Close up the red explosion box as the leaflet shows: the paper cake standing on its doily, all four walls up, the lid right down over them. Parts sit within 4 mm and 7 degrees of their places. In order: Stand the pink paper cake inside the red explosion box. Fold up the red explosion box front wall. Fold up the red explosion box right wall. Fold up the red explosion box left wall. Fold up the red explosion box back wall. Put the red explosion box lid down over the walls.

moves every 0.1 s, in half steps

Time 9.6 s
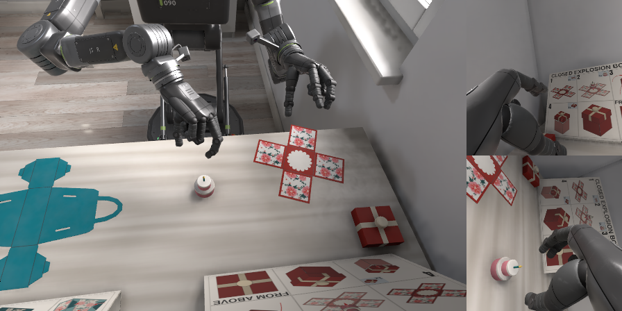C557 R488628337495590456592487462061t515508625i524584625m506584625r490540566l479539559e399611393 L547614356501549413451576542085t515503625i523404627m506402626r490459566l479461559e555669457

R501496498529474501500t500507500i500496500m500496500r500500499 L491512496505488474500i501497498e497500497
R500496500518484499500t500514499i499493500m500492499r500500497l500500497 L494506500502492485500i501497498
Rt500501500i499500500m500499500r500500499l500500501 L498502501
Rt500496500i500503500m500503500r500500501l500500501 Li500496498
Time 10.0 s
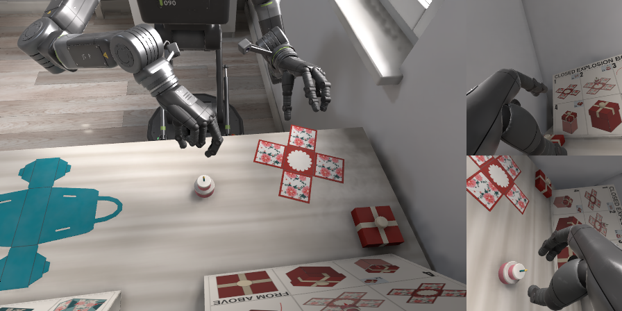C557 R489628337499594466595491470050t515515624i523580626m506580625r490540565l479539559e401609392 L547616356510550414456580541087t515505624i524405627m507401626r490460566l479461559e555669457

Li500496498
L499498502t500497501i500492498m500501500
Lt500492502i500495499m500504500r500500499l500500499
Lt500487502i500499500m499506500r500500497l501500497
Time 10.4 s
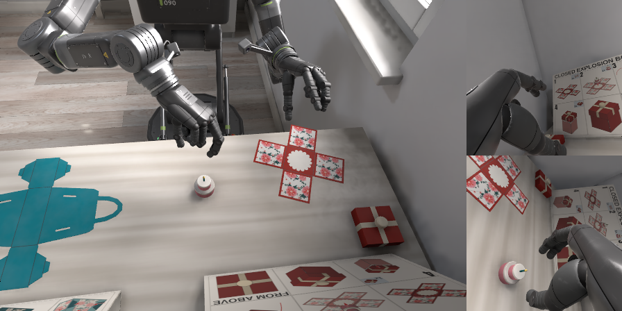C557 R489628337499594466595491470057t515511624i524583626m506583625r490540566l479539559e401609392 L547616356510550414456580541083t515500626i523400626m507404625r490460565l478461559e555669457

R498500501 L497496503t500488501i500503501
Lt500507498i500498499m500496500r500500501l500500501
Lt500512498i500499499
R499498502 Li500499499
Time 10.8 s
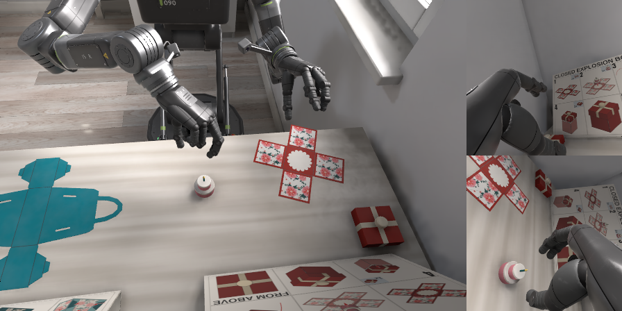C557 R489628337499594466595491470057t515511624i524583626m506583625r490540566l479539559e401609392 L547616356510550414456580541085t515503625i523404627m506402626r490460565l478461559e555669457

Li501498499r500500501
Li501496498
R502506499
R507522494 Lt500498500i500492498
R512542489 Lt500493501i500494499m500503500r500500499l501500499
